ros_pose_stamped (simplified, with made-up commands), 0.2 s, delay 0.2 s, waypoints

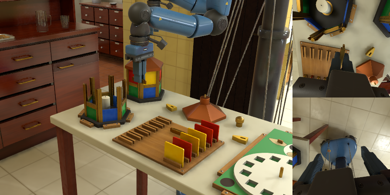R 449 -105 205, 0 0 -100, 0 -100 0, 94. L 324 472 150, -1 1 -100, -39 -92 0, 9. Base. Camera -33 1514 526, 28 -88 -38, -95 -31 1
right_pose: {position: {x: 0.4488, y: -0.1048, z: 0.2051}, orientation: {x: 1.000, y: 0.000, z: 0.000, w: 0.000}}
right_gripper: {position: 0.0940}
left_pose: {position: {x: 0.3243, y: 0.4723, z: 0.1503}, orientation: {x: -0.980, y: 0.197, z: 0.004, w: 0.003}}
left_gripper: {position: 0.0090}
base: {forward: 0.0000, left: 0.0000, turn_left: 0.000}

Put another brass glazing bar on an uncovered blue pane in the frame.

right_pose: {position: {x: 0.4489, y: -0.1049, z: 0.2049}, orientation: {x: 1.000, y: 0.000, z: 0.000, w: 0.000}}
left_pose: {position: {x: 0.4063, y: 0.4463, z: 0.1553}, orientation: {x: -0.983, y: 0.181, z: -0.001, w: -0.001}}
left_gripper: {position: 0.0000}
base: {forward: -0.0002, left: 0.0004, turn_left: 0.000}
